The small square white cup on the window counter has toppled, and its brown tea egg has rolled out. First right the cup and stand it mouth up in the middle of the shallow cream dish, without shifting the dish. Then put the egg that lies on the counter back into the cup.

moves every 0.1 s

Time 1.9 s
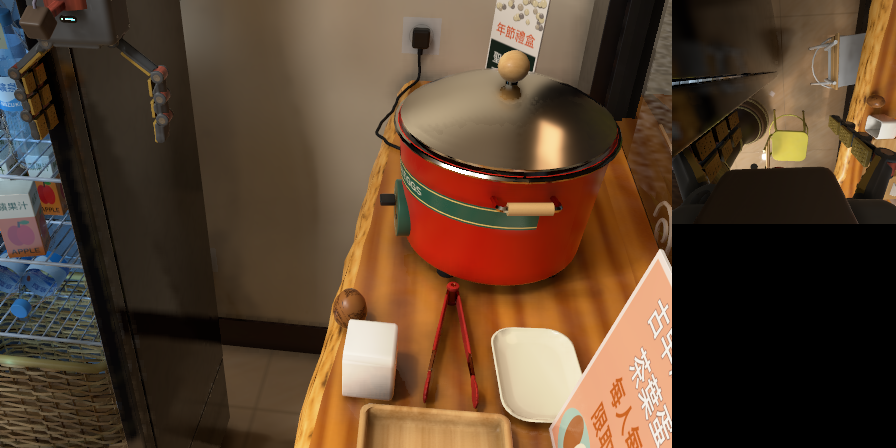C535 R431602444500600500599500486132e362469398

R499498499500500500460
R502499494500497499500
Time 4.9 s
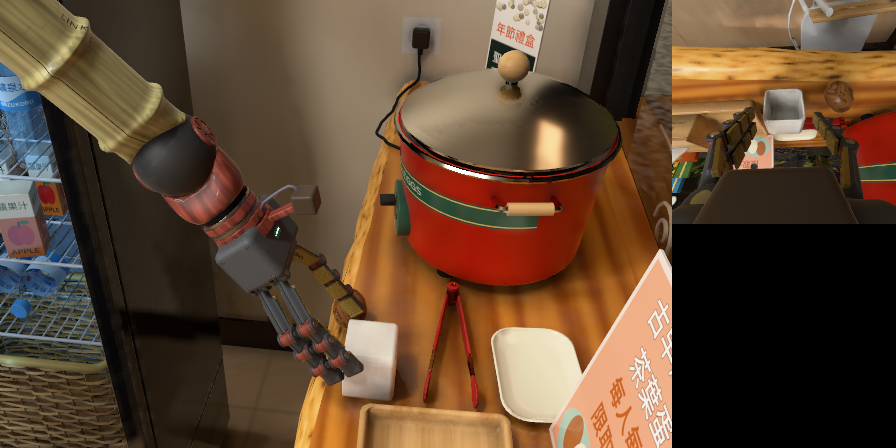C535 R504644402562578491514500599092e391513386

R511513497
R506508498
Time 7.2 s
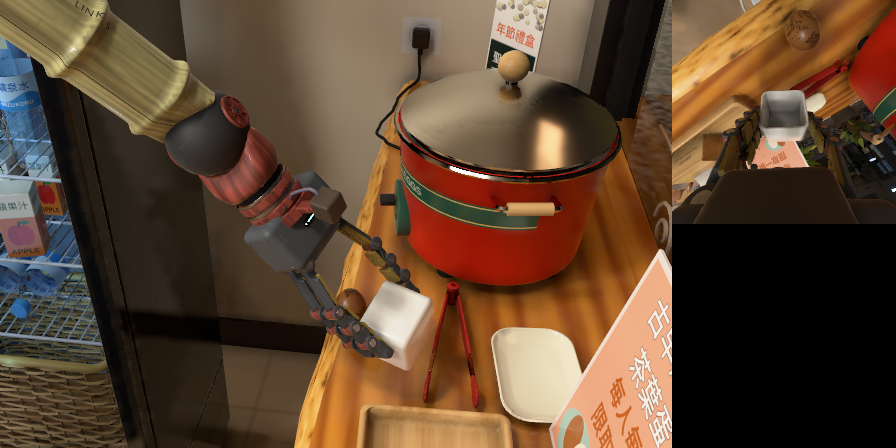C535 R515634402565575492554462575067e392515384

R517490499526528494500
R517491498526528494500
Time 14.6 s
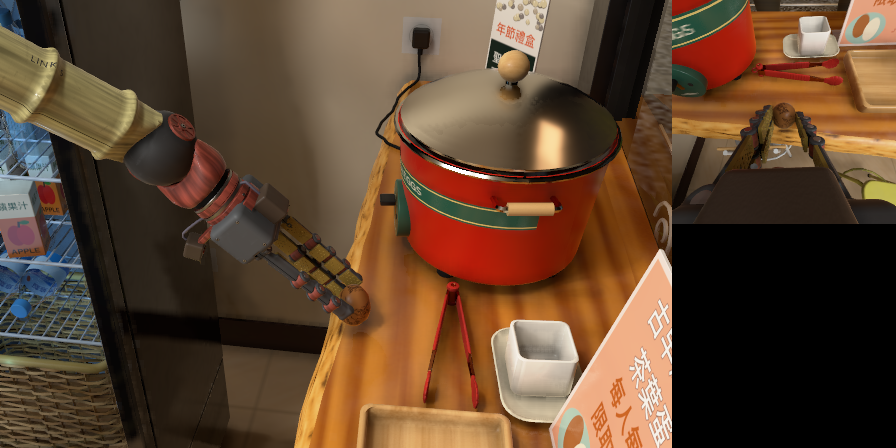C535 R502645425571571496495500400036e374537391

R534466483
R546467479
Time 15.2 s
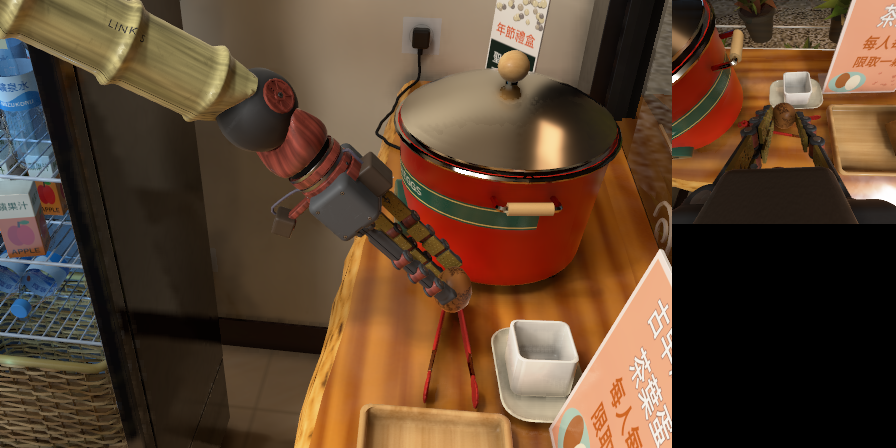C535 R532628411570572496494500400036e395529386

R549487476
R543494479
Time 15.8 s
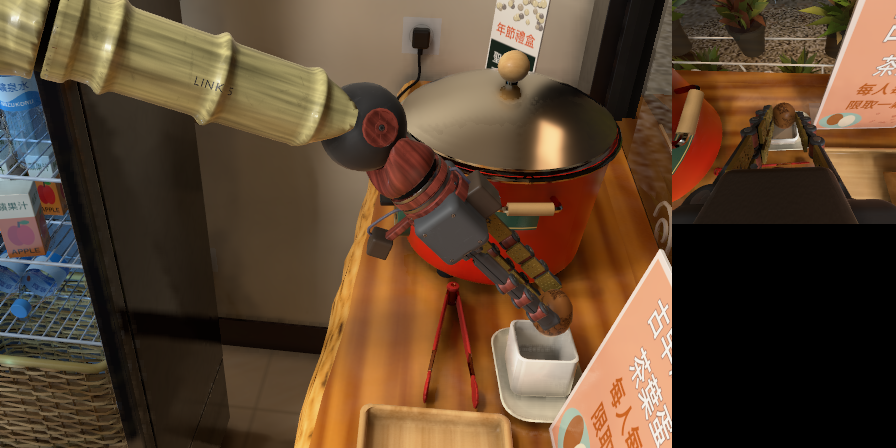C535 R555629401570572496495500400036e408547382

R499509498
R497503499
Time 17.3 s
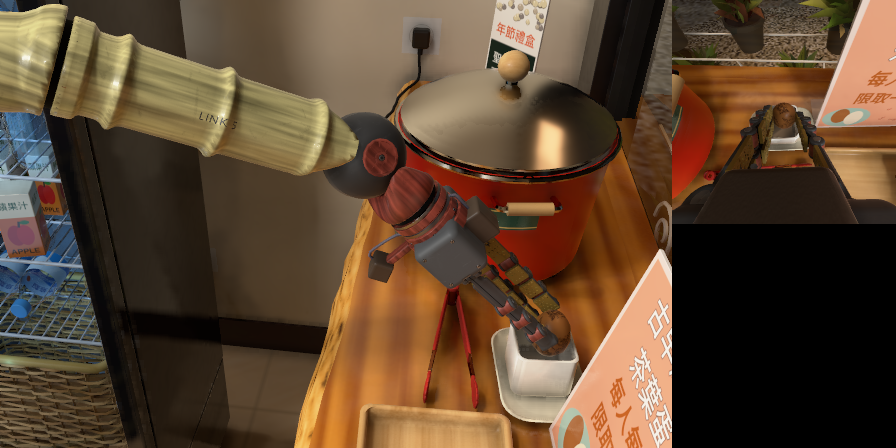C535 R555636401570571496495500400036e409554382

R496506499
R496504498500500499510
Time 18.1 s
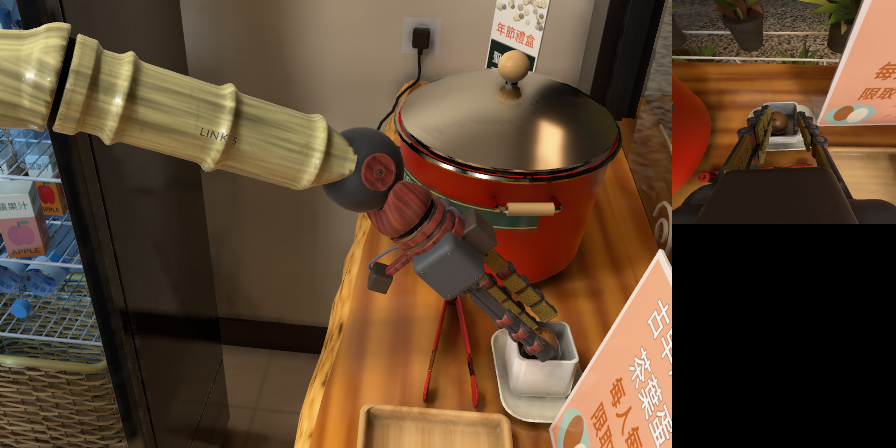C535 R555639401571571496495500400042e408557382

R496488499
R493479499
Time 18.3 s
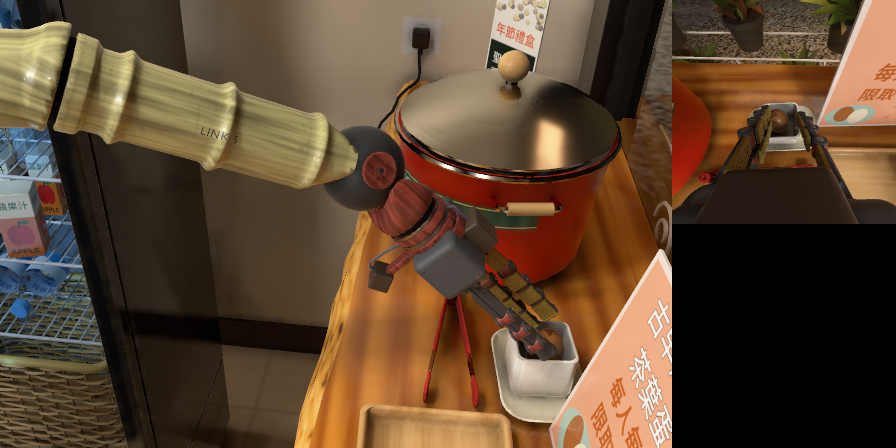C535 R555638401571571496495500400042e408555382

R485473499
R477472500
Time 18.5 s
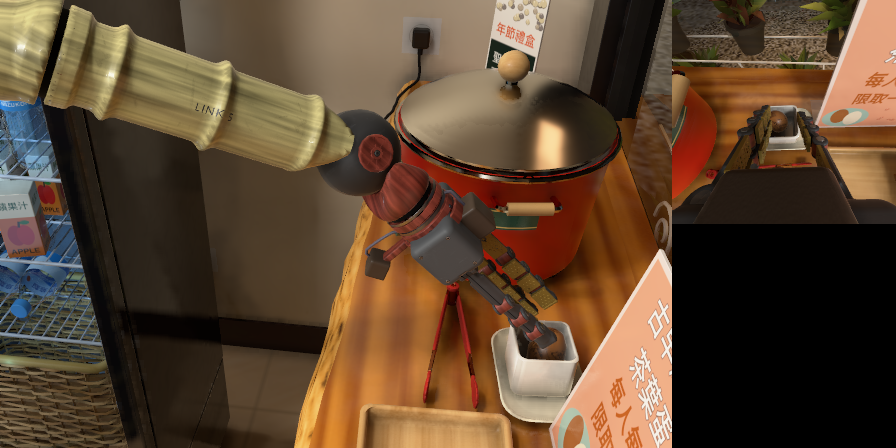C535 R554633401571570496495500400042e407547382

R470472500500501500538
R461473501
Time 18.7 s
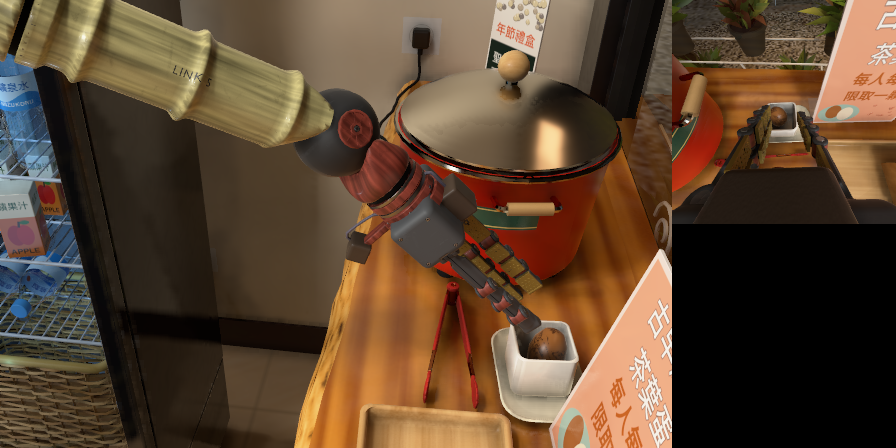C535 R548627402571570496494500400042e404537382

R452475502500500501500
R451476502
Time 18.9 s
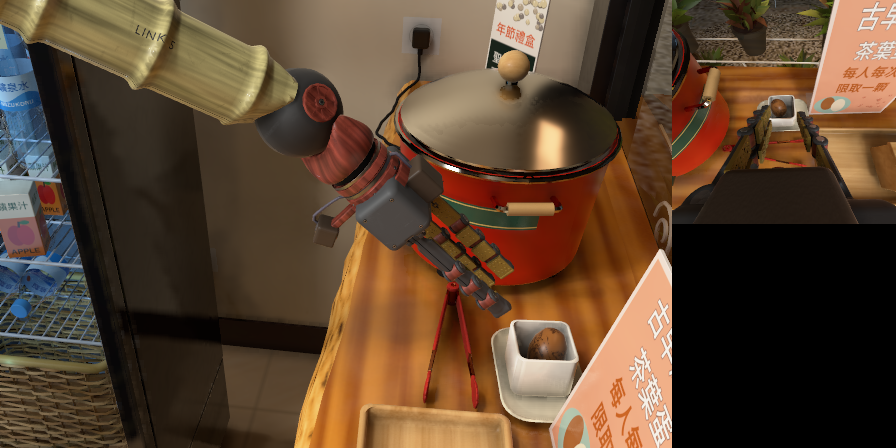C535 R541624402571570496494500400042e397526382

R455478501
R463483501
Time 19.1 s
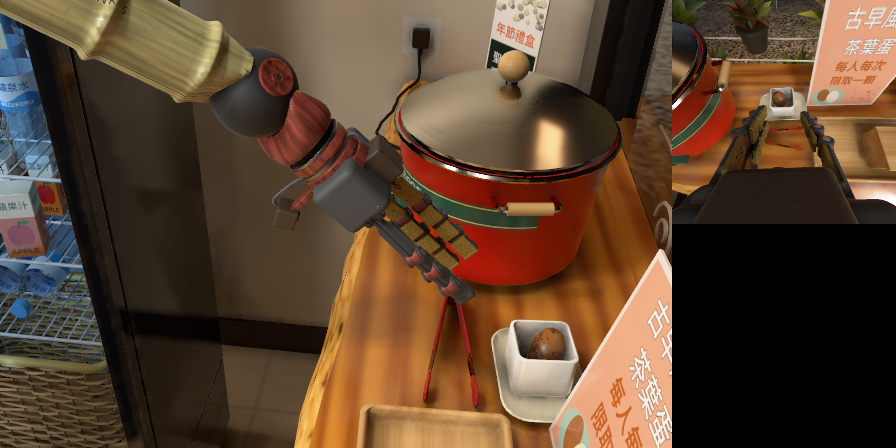C535 R529618403572570497495500400058e390519381

R472487501
R481490500
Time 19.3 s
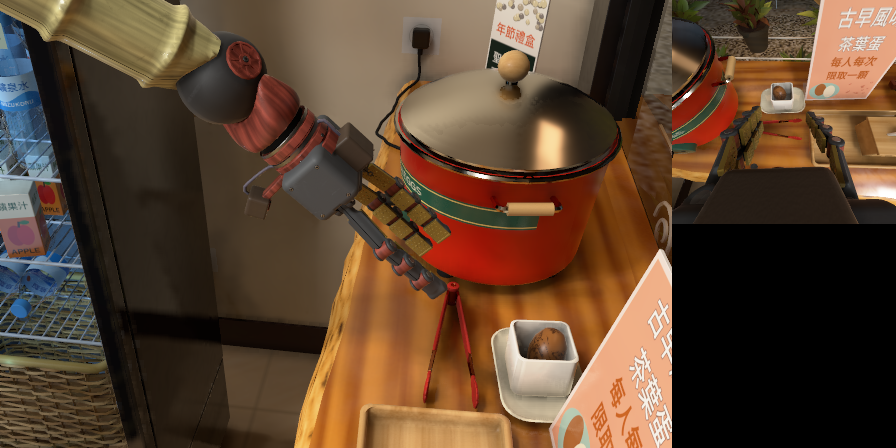C535 R524616403571570496495500400071e386515381

R487493500
hold
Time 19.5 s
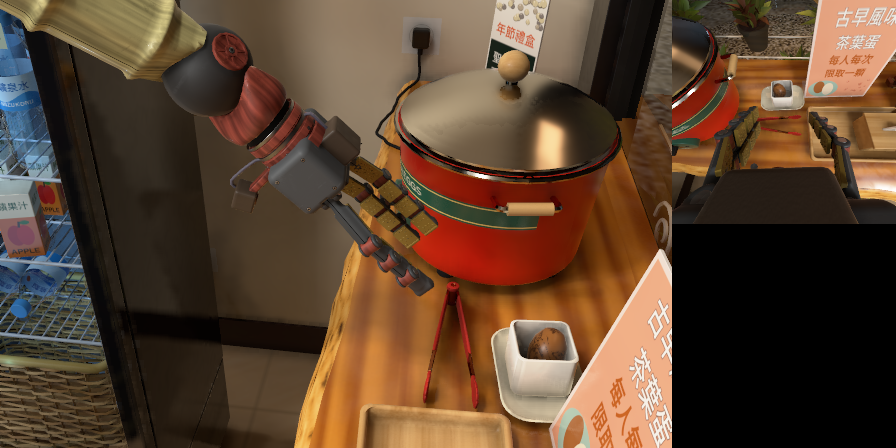C535 R521614403571570496495500400080e384513381

hold
hold
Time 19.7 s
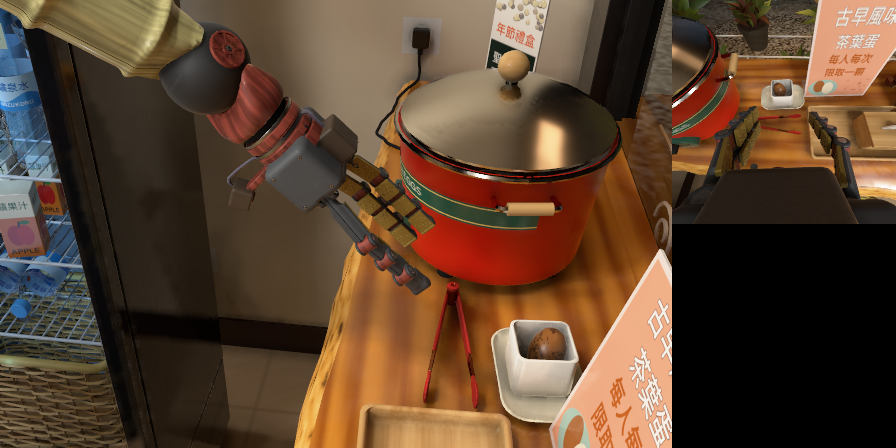C535 R520614403571571496495500400080e383512381

hold
hold
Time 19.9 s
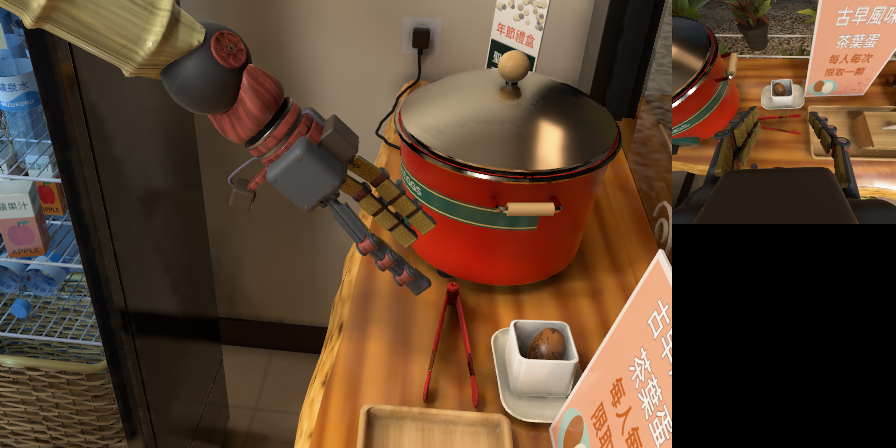C535 R520614403571571496494500400080e384512381

R498497499
R499497499
R500497499
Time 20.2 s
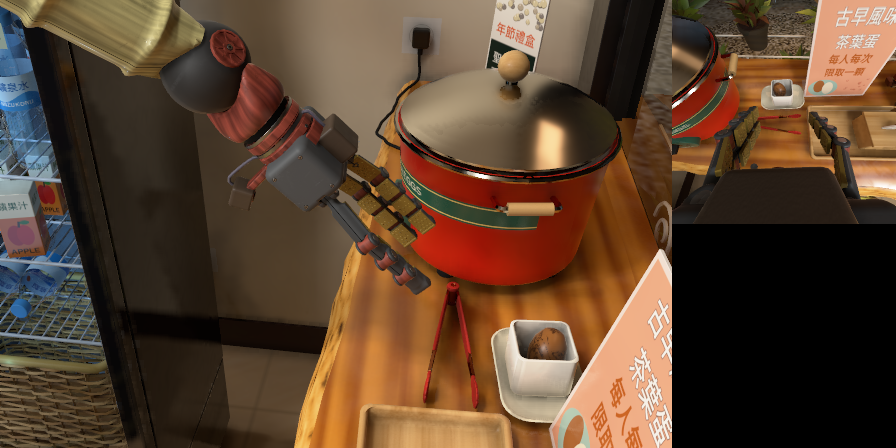C535 R520614403571571496494500400080e384512381

hold
hold
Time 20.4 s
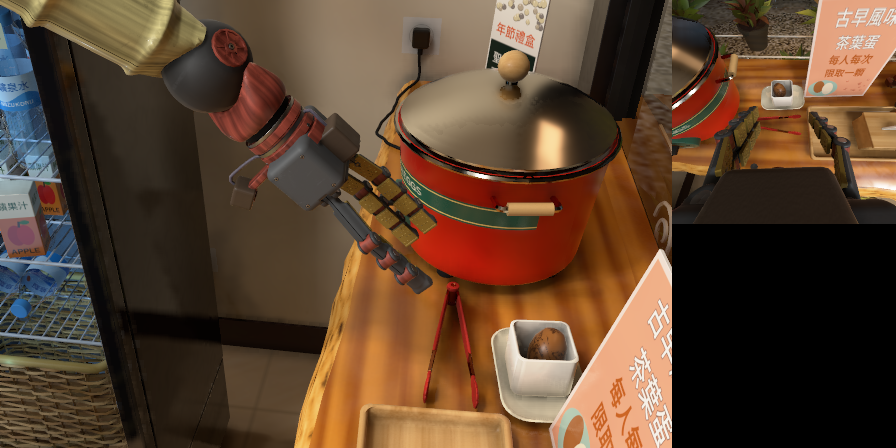C535 R520614403571571496495500400080e384512381

hold
hold
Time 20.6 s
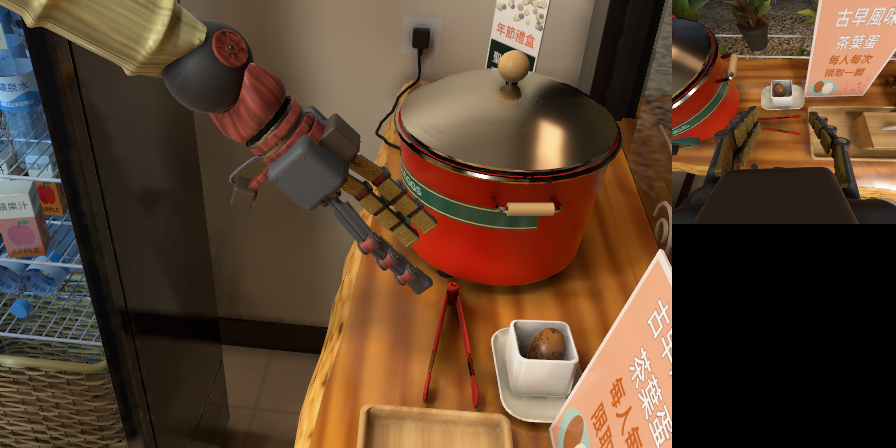C535 R520614403571571496494500400080e384512381

hold
hold
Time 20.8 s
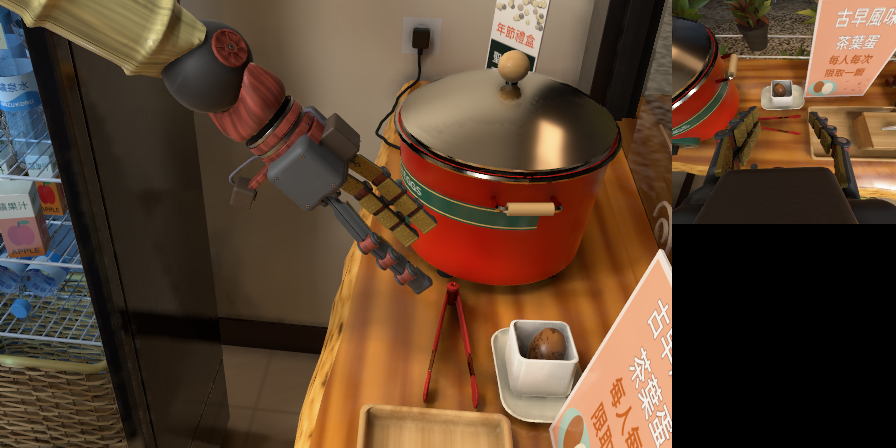C535 R520614403571571496494500400080e384512381

hold
hold
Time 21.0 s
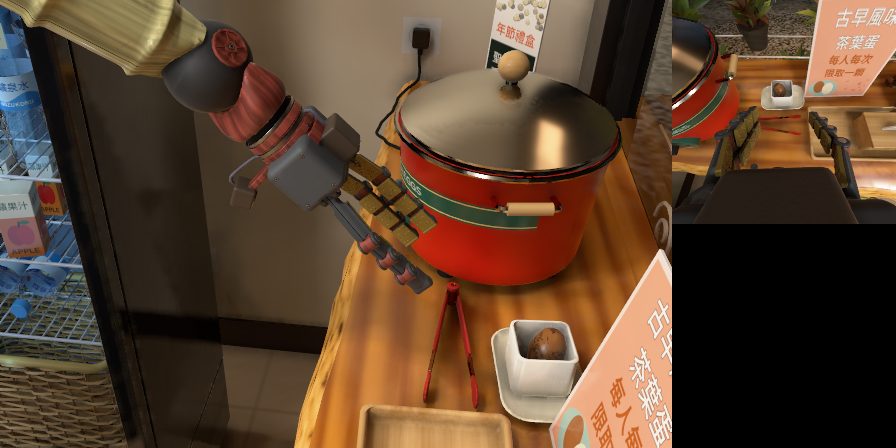C535 R520614403571571496494500400080e384512381

hold
hold
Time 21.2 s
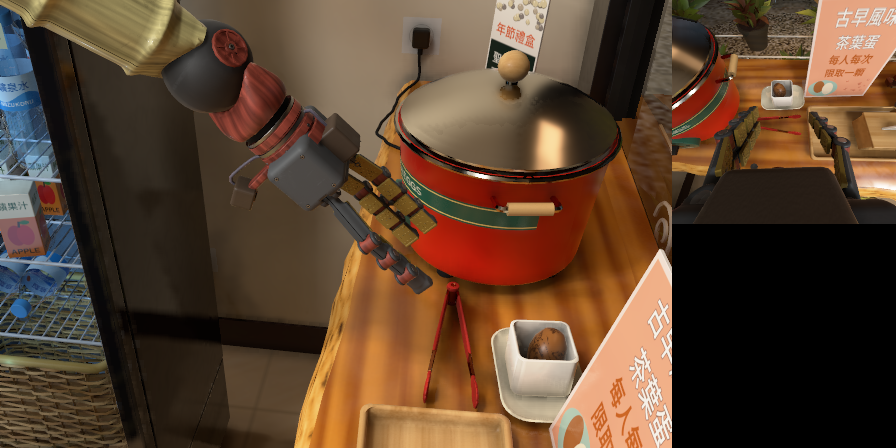C535 R520614403571571496494500400080e384512381

done
